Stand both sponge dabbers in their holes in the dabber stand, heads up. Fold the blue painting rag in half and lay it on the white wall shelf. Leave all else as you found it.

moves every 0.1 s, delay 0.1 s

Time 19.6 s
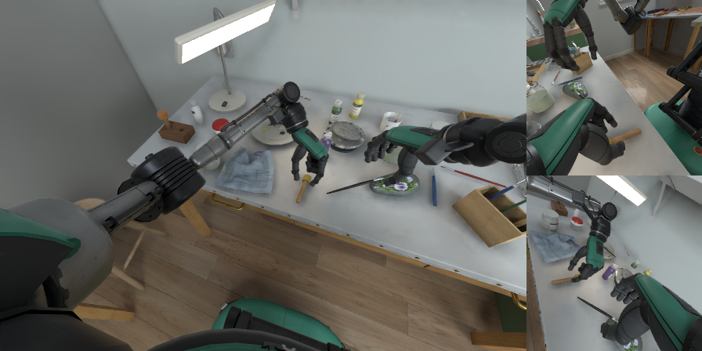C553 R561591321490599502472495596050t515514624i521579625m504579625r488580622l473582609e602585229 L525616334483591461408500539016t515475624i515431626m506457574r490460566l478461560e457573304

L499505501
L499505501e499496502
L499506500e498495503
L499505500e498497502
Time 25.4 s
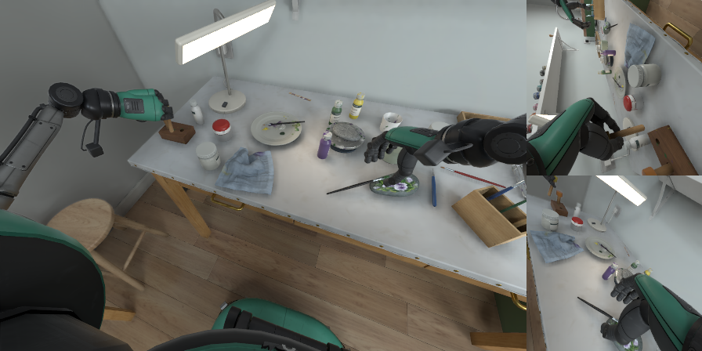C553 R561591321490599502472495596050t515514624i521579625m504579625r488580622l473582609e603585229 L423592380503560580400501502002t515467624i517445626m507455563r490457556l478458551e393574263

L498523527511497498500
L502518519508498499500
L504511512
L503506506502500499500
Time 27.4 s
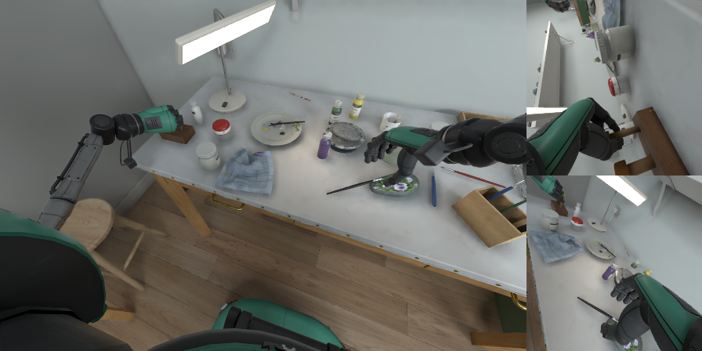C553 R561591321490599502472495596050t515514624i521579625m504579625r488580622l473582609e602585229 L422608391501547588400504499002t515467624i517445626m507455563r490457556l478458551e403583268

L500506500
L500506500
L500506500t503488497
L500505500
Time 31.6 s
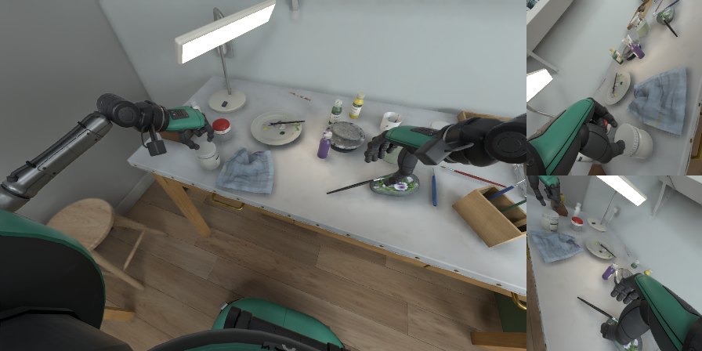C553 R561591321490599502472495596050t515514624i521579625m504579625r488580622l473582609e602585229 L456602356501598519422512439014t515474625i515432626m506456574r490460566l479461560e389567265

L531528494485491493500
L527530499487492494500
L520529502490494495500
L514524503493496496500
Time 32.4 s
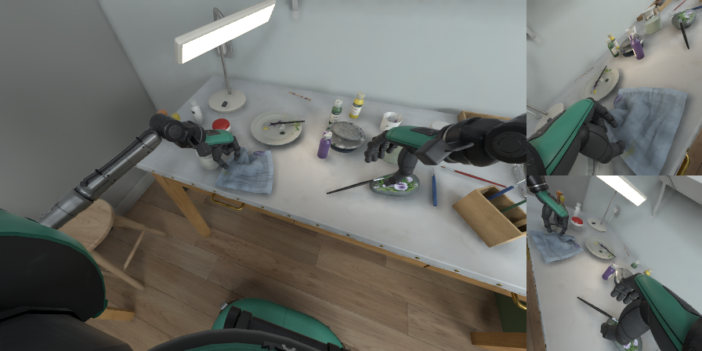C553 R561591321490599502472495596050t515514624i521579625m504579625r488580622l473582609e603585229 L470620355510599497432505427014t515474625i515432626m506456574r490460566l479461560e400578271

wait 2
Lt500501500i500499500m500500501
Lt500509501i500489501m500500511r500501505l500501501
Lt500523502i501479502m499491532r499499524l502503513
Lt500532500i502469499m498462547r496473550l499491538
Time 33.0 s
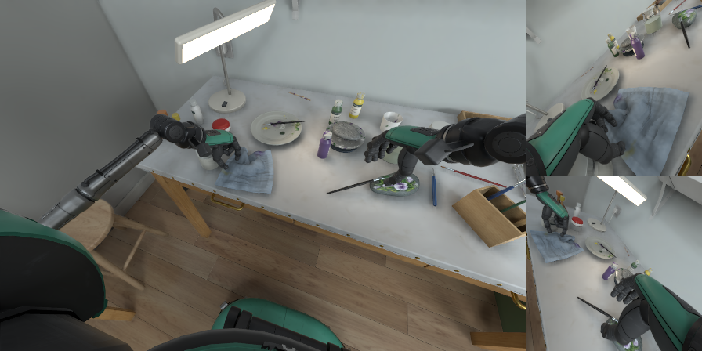C553 R561591321490599502472495596050t515514624i521579625m504579625r488580622l473582609e602585229 L470620355510599498432505427021t515478625i515426627m506457580r490461569l479461560e400578271

Lt500530497i504476498m498440539r496444550l494458547
Li505483496m499447519r498441531l491438531
Lm500474503r500457507l494445506
Lm500490499r501483498l498470493
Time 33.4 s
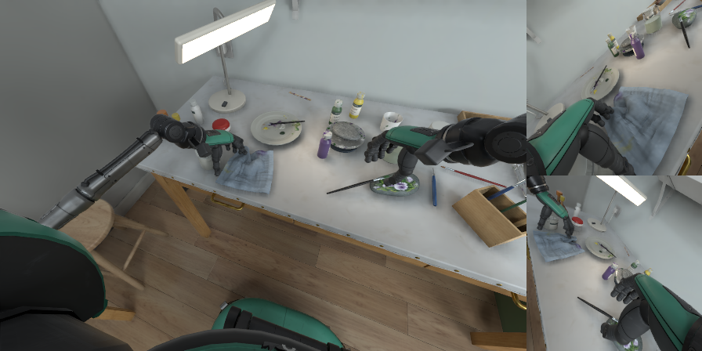C553 R561591321490599502472495596050t515514624i521579625m504579625r488580622l473582609e603585229 L470620355510599498432505427096t515510623i520398625m504399626r487407624l472415610e400578271

Lr501491498l500488494
hold
hold
Lr500499500
hold
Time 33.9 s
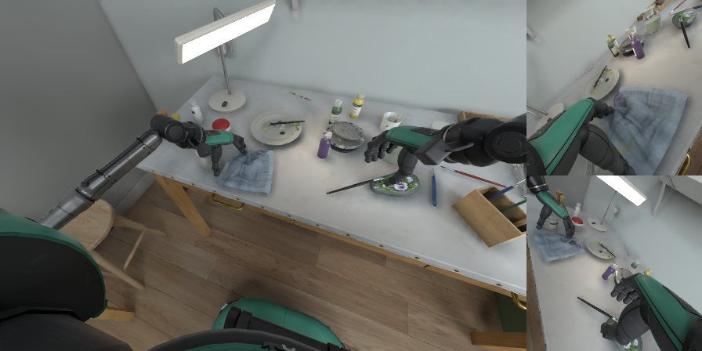C553 R561591321490599502472495596050t515514624i521579625m504579625r488580622l473582609e603585229 L470620355510599498432505427096t515512623i521399626m504394625r488393622l472397603e400578271

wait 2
R494501502 L500497499t500495501i500498499m500501500r500501500l500502501
R487503506 L499494499t500489501i500504500m500507500r500507500l500506503
R476506511 L497490498t500484501i500509500m500512500r500512500l500510505
R467509515 L496487497t500486500m500512500r500512500l500511504
R458513519 L494484495t500487500m500512500r500512500l500512502
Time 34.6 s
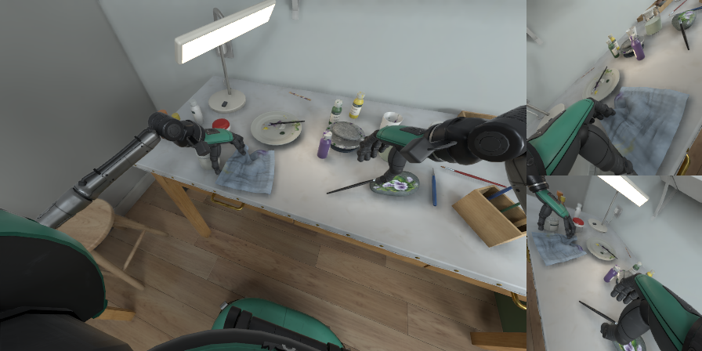C553 R554593324490599502472495596050t515514624i521579625m504579625r488580622l473582609e598587235 L469617355510599498432505427079t515499624i521407627m504403625r488402622l473406607e398576271

R453515522 L493483494t500493500i500506499m500512500r500512500l500508501
R450516522 L493486494t500492500i500509499m500512500r500512500l500505500
R449517522 L496493495i500510500m500505500r500505500l500502500
R449518522 L499501498i500504500m500505500r500505500l500502500
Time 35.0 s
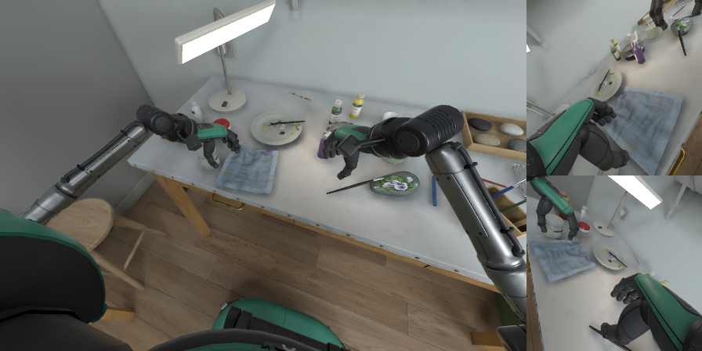C553 R535599333490600502472495596050t515514624i521579625m504579625r488580622l473582609e586589245 L467611352510599498432505427057t515488624i521415625m504417625r488417622l473417609e395573269

R449519522501499500500e472498524 L501508501t500501500m500501500
R450520522e483489526 L503511503t500496500i500502500m500502500
R453522521e484486526 L505512504t500499500m500501500
R457524519500500501500e477491521 L506511504t500498500i500501500
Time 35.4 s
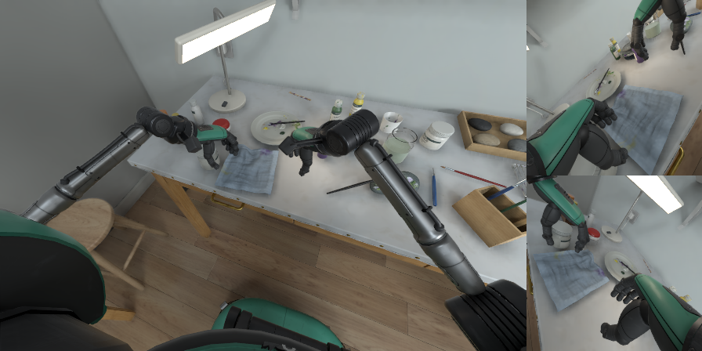C553 R514607342491600502471495596050t515514624i521579625m504579625r488580622l473582609e577586256 L467614353510599498432505427051t515485624i521419626m504420625r488420622l473418609e397575270

R461525517 L505510504t500501500i500502500
R469522513 L504509504
R477519509 L503507503
R486513505 L503505502500500499500
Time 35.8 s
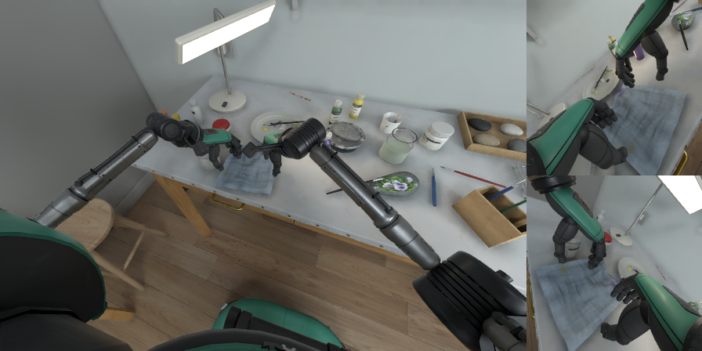C553 R500617348490600502471496596050t515514624i521579625m504579625r488580622l473582609e566585261 L469619355510599497432505427050t515485624i521421626m504420625r488420622l473418609e399577271

R492509502 L502503502
hold
hold
hold
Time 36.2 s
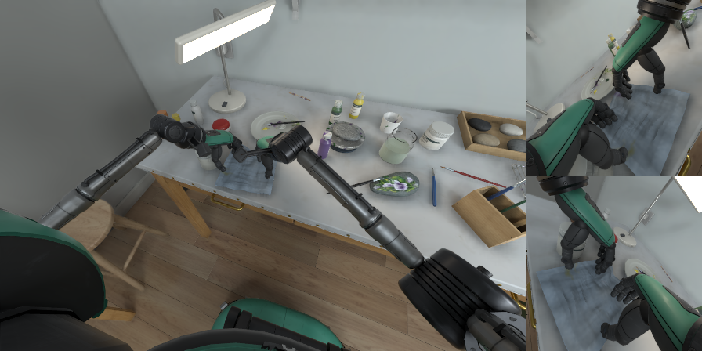C553 R497620349490599502471495596050t515514624i521579625m504579625r488580622l473582609e564585261 L470620355511599497432505427050t515485624i521421626m504420625r488420622l473418609e400578271

R500500500
L500500499
R501503501 L500503500
R502506502500499500500 L500506501500499500500
R502508502 L501508502
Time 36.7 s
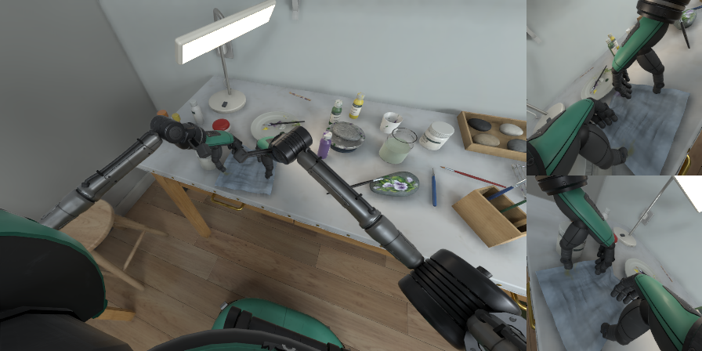C553 R497621349490599502471495595050t515514624i521579625m504579625r488580622l473582609e564585261 L470621355511599498432506427050t515485624i521421626m504420625r488420622l473418609e400578271

R503508502500499500500 L501508501500499500500
R502507502 L501507501
R502507502500499500500 L501507501500499500500
R502506502
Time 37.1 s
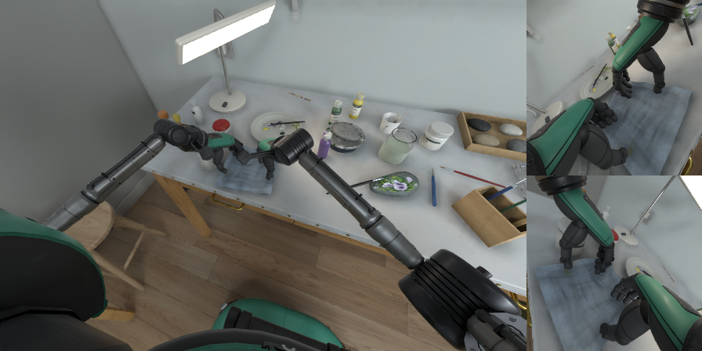C553 R497623351490599502469495595051t516513624i521579625m504579625r488580622l473582609e564585262 L470623357511599498433506426051t515486624i521421626m504420625r488420622l473418609e401579272

Rt498501500 L500505501
R502505501
Lt501499501
Rt497502500m500501500
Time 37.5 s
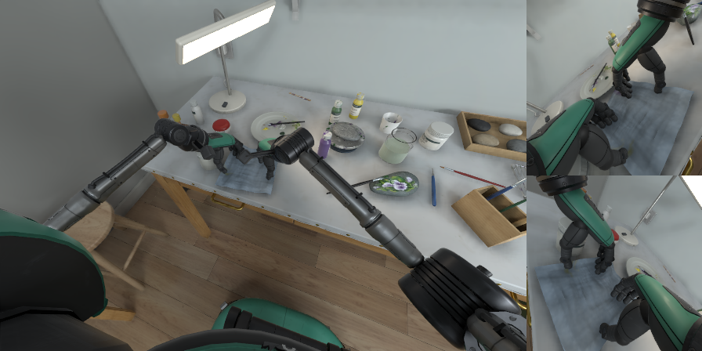C553 R497623350489599502469495595051t517513624i521579625m504579625r488580622l473582609e564585261 L470623357510599497433505426051t515487624i521421626m504420625r488420622l473418609e401579272

hold
Rt497503500i500497500m500497500r500497500l500498500 Lt500497500i500503500m500503500r500503500l500503500
Rt498505500i500495500m500495500r500495500l500496500 L500504500t500495500i500505500m500505500r500505500l500505500
R502504501r500495500l500496500 Li500506500m500505500l500505500
Ri500495500m500495500r500495500l500496500 L500503501t500495500i500506500m500505500r500505500l500505500
Rt499504500i500495500m500495500r500495500l500496500 Lt500495500i500506500m500505500r500505500l500505500
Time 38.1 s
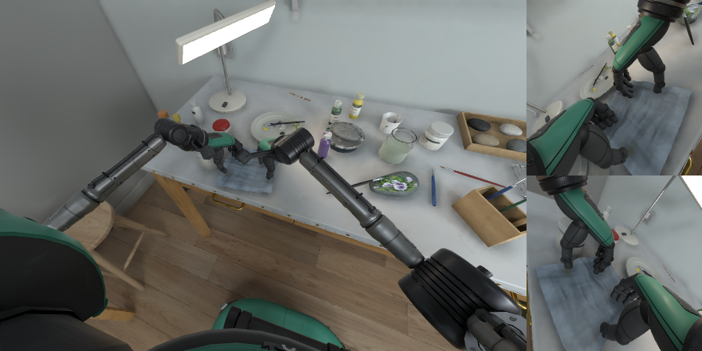C553 R498623350490599502469495595044t516516624i521575625m504575625r488575622l473578609e564585261 L470623356510599497433505426045t515485625i521426626m504425625r488424622l473423609e401579272

Rt499504500i500495500m500495500r500495500l500495500 L500502501t500495500i500506500m500505500r500505500l500505500
R501503501t499504500i500495500m500495500r500495500l500495500 Lt500495500i500506500m500505500r500505500l500505500
Rt499505500i500495500m500495500r500495500l500495500 Lt500494500i500506500m500505500r500505500l500505500
Ri500495500m500495500r500495500l500495500 L500503500t500494500i500506500m500505500r500505500l500505500
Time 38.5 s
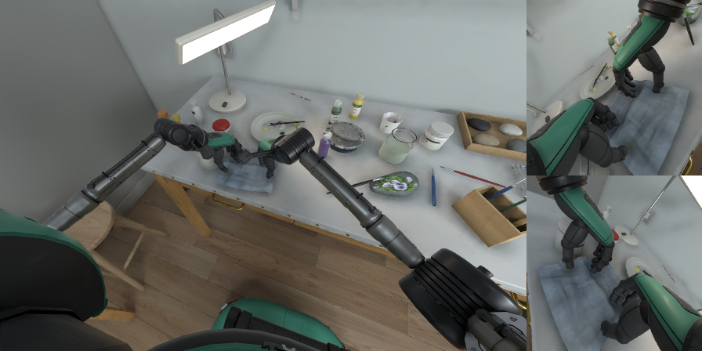C553 R498623350490599502469495595036t516518624i521569625m504569625r488569622l473572609e564585261 L470623356510599497433505426034t515482625i521434626m504431625r488431622l472429609e401579272

Rt499505500i500495500m500495500r500495500l500495500 Lt500494500i500506500m500505500r500505500l500505500
Rt499505500i500495500m500495500r500495500l500495500 L500503500500500500500t500494500i500506500m500505500r500505500l500505500
Rt499505500i500495500m500495500r500495500l500495500 Lt500493500i500506500m500506500r500505500l500505500
R501504501t500505500i500495500m500495500r500495500l500495500 L500502501t500493500i500507500m500506500r500505500l500505500
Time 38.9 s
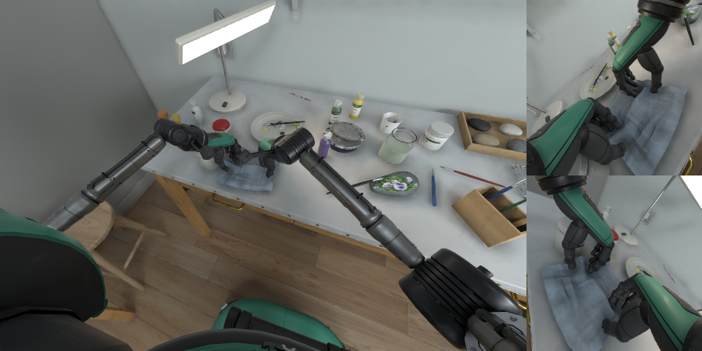C553 R498623350490599502469495595026t515522624i521563625m504563625r488563622l472566609e564585261 L470623356510599498433505426023t515476625i521441626m504437626r488437622l472435609e401579272

Rt500505500i500495500m500495500r500495500l500495500 Lt500493500i500507500m500506500r500505500l500505500
Rt500506500i500495500m500495500r500495500l500495500 L500503500t500493499i500507499m500506499r500505500l500505500
Rt500506500i500494500m500495500r500494500l500495500 L500503500t500493499i500508498m500506499r500505500l500505500
Rt500506500i500494500m500494500r500494500l500495500 Lt500494499m500506499r500505500l500505500
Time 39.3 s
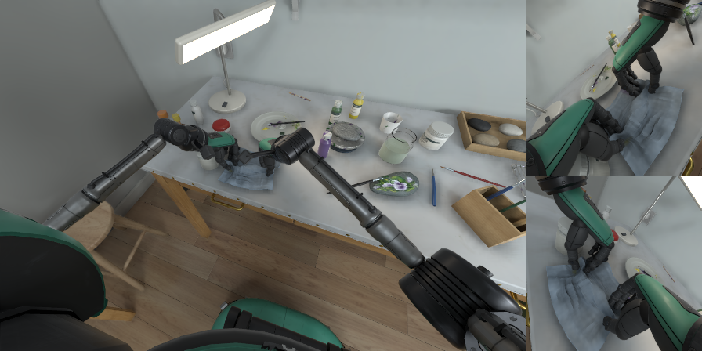C553 R498623351489599502469495595015t515527624i521557626m504558626r488557622l472560609e564585261 L470623356510599498433505426008t515469625i521448626m504443625r488443622l472442609e401579271

R501503500t500506500i500494500m500494500r500494500l500494500 Lt500495500m500505500r500505500l500505500
Rt499506500i500493499m500494500r500494500l500494500 Lt500499500i500504499m500505500r500505500l500505500
R501504500t499506500i500493498m500494499r500494500l500494500 Lm500506500r500506500l500505500
Rt500507499m500493499l501495500 Lm500506499l501504500
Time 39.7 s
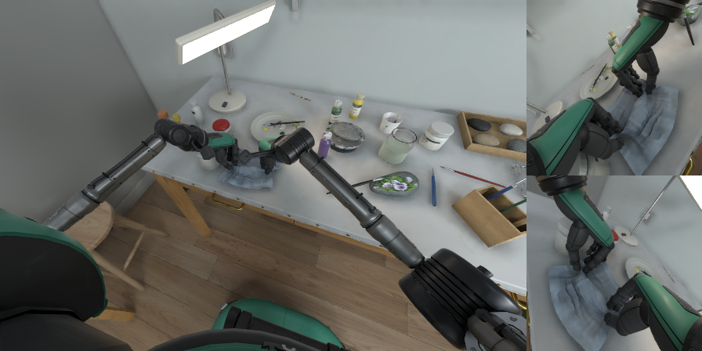C553 R497623351489599502469495595005t515532625i521552626m504553626r488551622l472554609e564585261 L470623356511599498433505426005t515468625i521449626m504447626r488448622l472447609e401579272

Rt500505499i500498499m500496499 L499504500t500489497i499505498m500503498
Rt500512497i499494498m500496498 Lt501480495i499508497m501504497
Rt501519494i498489496m500495497 Lt502474491i499512495m501505496
Rt502524491i498486494m500493496 L499503500
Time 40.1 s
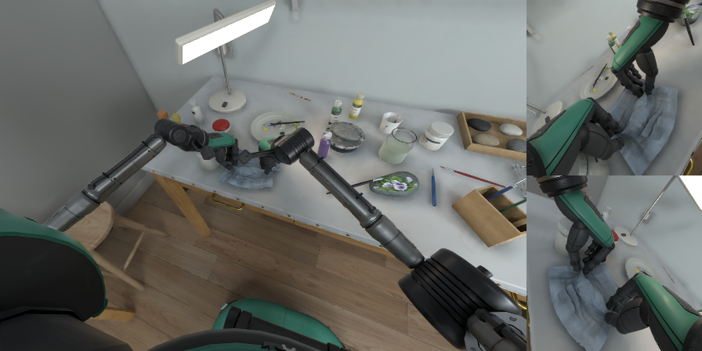C553 R497623351489599502469494595002t515534625i522551626m504551626r488547622l473549609e564585261 L471623356511599498433506426003t516467625i521449626m504449626r488452622l473451609e401579272

R502504500
Lm500507497
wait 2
R502499500 L499498501t501477492
R502494500 L499493500
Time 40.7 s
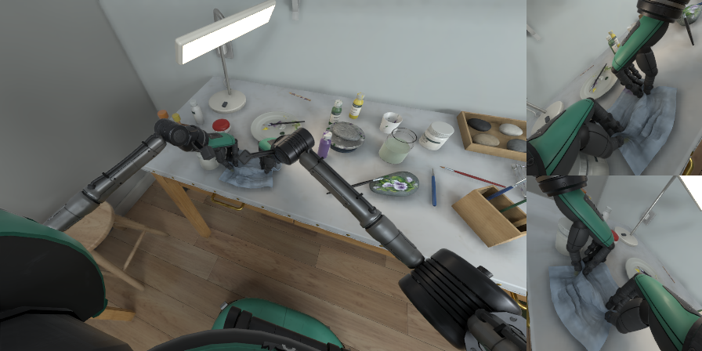C553 R497623351489599502469494595001t516535625i522551626m503550626r488547622l473549609e564585261 L471623356511599498433505426001t516466625i524450626m504449625r488452622l473451609e401579272

R502483500500500499500 L499483500
R502472499502500499500 L501472500501500500500
R504461498504501499500 L504461499504500499500t501477491i496514494
R508455497505501498500 L507455498506500499500
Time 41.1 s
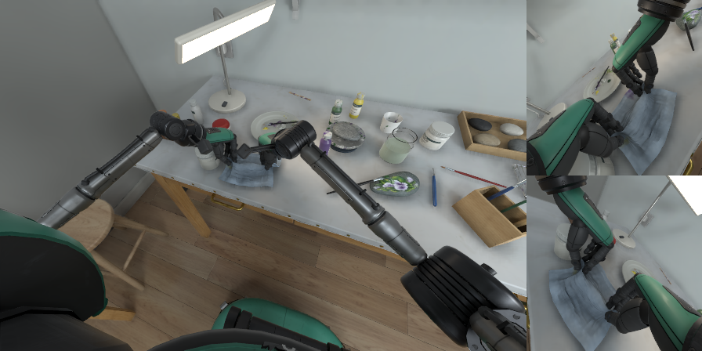C553 R498614350490599504469493595000t516535625i522551626m503550626r488546622l473549609e566584262 L471615356511599499433506426001t516465625i524449626m504448626r488452622l473451609e399576272

R513450496507501498500 L512451497508501498500m501508496
R518449496509501497500 L517449497509501497500
R524450495510501497500 L522450496510501497500
R527450494511501497500e526490501 L526450495511501497500
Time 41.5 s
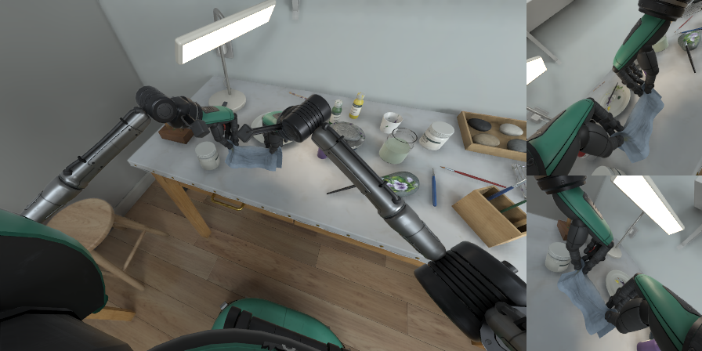C553 R504594349494599515470484594000t516535625i522551626m503550626r488546622l473549609e572581263 L477594356514598510433517428001t516465625i524449626m505448626r488452622l473451609e399574275

R531452493511501496500e531486501 L530452494511502497500
R532453493510501496500e530486499 L532453495511501497500
R534454493510501497500e526488496 L534455495511501497500
R535455493511501497500e525489494 L535455494511501497500
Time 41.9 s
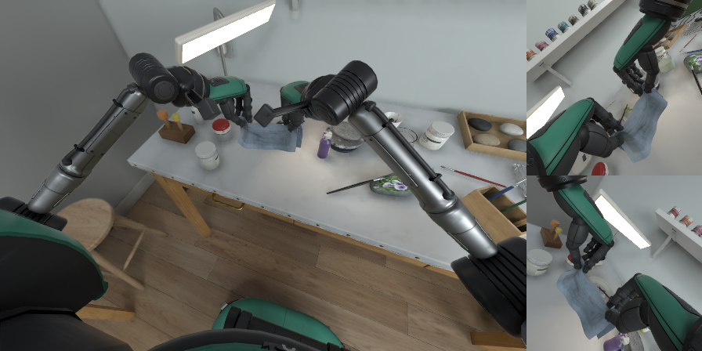C553 R517574347498595530471470591000t516536624i522551626m503550626r488546622l473549609e584576262 L489575354518595525433531432001t516464625i524449626m505448626r488452622l473451609e404574283

R536457492511501497500 L536456494511502497500
R536457492510501497500 L536456494512501497500
R536457493510501497500 L537457494512501497500
R537457493511501497500 L537458494511501497500t501478492
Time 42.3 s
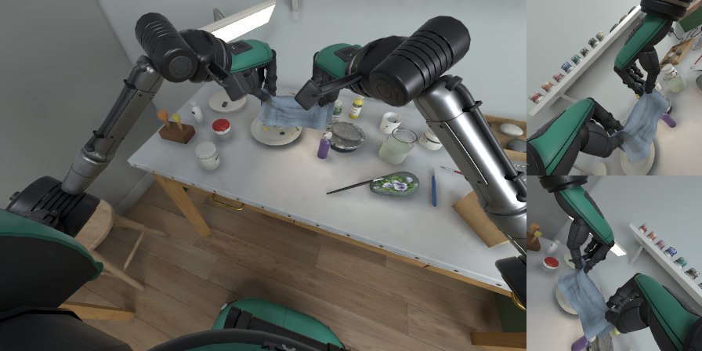C553 R532556345502589545471458586000t516536624i522552626m503550626r488546622l473549609e594572259 L504556353522589540433543439001t516464624i524449626m505448626r488452622l473451609e416574294

R537458493511501497500 L538458494511502497500
R537458492511501497500 L538458494511502497500m500508496
R537457493511501496500 L537458494511501497500
R536458493511502497500 L536458494511501497500
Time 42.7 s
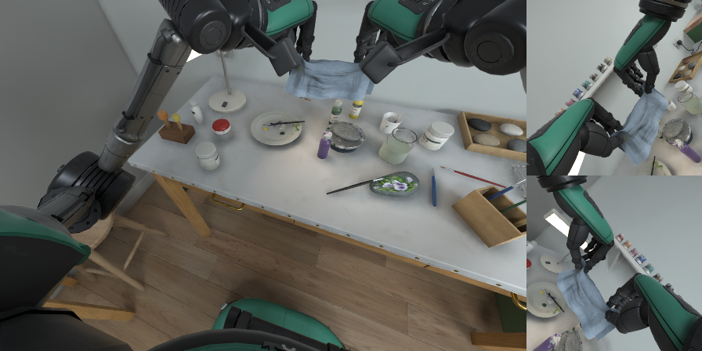C553 R547539343506581558470446578000t516536624i522552626m503550626r488546622l473549609e603567255 L520539351526581552434555448001t516464625i525448626m505448626r488452622l473451609e431569304

R531461494510501497500 L532461495510501497500
R525467495508501498500 L527466496509501497500
R518475496506501498500 L519475498507501498500
R511484498504501499500 L511484499505501499500
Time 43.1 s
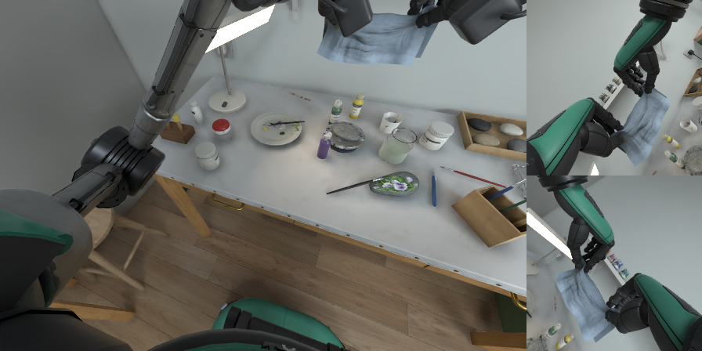C553 R559523341510572568469437571000t516536624i522552626m503551626r488546622l473549609e608563252 L532523350530572562436563457000t516464625i525448626m504448626r488452622l473451609e443563310

R504492499502500499500 L505492500
R501497500
hold
hold
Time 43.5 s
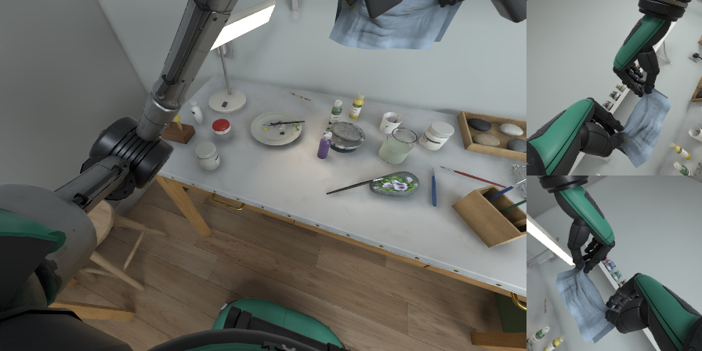C553 R561520341511570570469436570000t516536624i522552626m503551626r488546622l473549609e608562252 L535520350530570564436565459000t516463625i525448626m504448626r488452622l473451609e445562310

hold
hold
hold
hold
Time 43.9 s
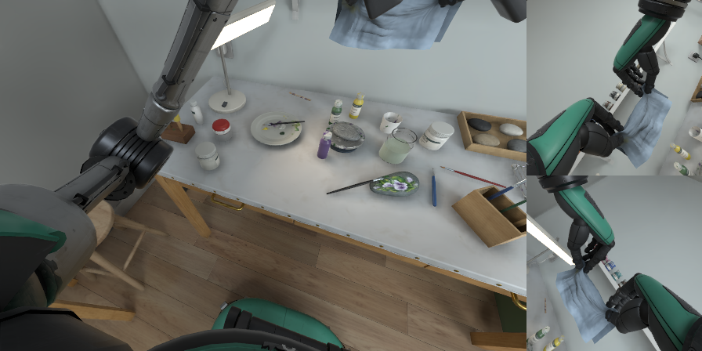C553 R561520341511570570469436570000t516536624i522552626m503551626r488546622l473549609e608562252 L535520350530570564436565459000t516463625i525448626m504448626r488452622l473451609e444562310

R500496499 L499496499
R500490498e500491497 L499490498e503494497
R500482498501500500500e498483495 L499482498e504487493
R500475498e497476494 L499474498e503480491
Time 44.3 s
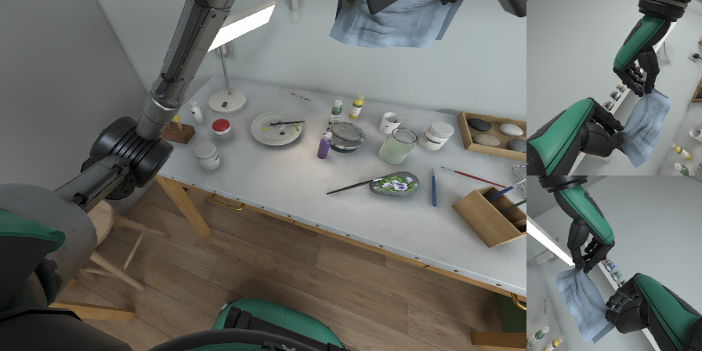C553 R561519341511570570469435570000t516536624i522552626m503551626r488546622l473549609e608561252 L535520350530570564436565459000t516463625i525448626m504448626r488452622l473451609e446561310

R499472498e496475497 L499472498501500500500e503476493
R499473499e496475498 L500473499e503477494
R500477500e496477497 L500477501e502479494
R501481501e497480494 L500481501e500480493
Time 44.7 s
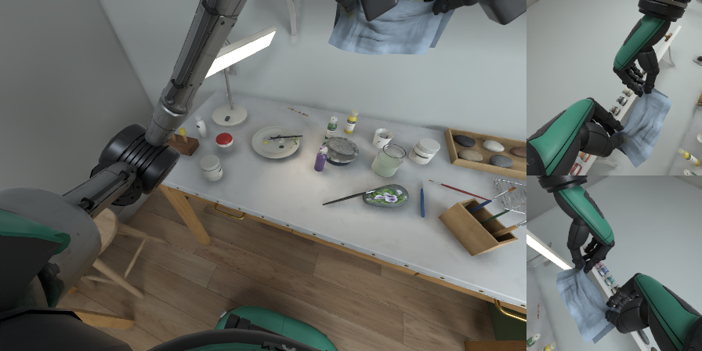C550 R563519345511570571469435569000t516536624i522552626m503551626r488546622l473549609e608561255 L536519354530570565436565460000t516463625i525448626m504448626r488452622l473451609e449562312

R501479500e497478495 L500480500e500479493
R500478499e497478495 L500479499e500478494
R500479499e497478496 L500478500e500479494
R500481500e497479495 L500481500e500480494
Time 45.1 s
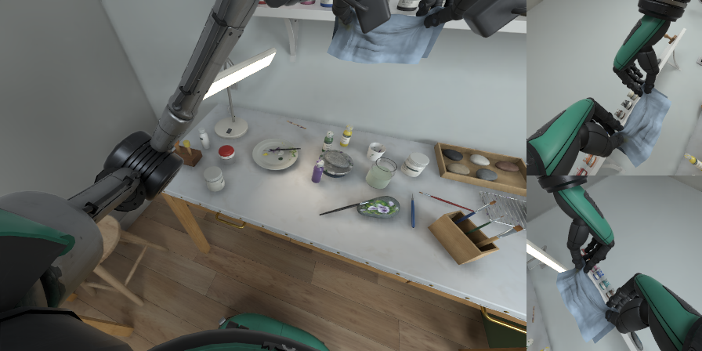C549 R564520348511570571469435569000t516536624i522552626m503551626r488546622l473549609e608562256 L537520357530570565435565460000t516463625i525448626m504448626r488452622l473451609e450563312

R500481501e497479496 L500481501e500480494
R500480501e497479496 L500480501e501480494
R500480501e497479497 L500480501499500500500e501479494
R501483501e497480496 L500482500e500481494
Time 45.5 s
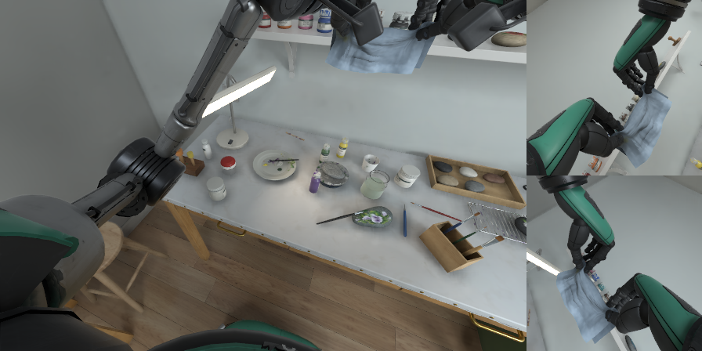C547 R565521351511570571469435569000t516536624i522552626m503551626r488546622l473549609e607563257 L538522360531570565435565460000t516463625i525448626m504448626r488452622l473451609e451565313

R501489501e497485494 L500488500e499486493
R500496500499500500500 L500496501e500495495
R500499500
hold
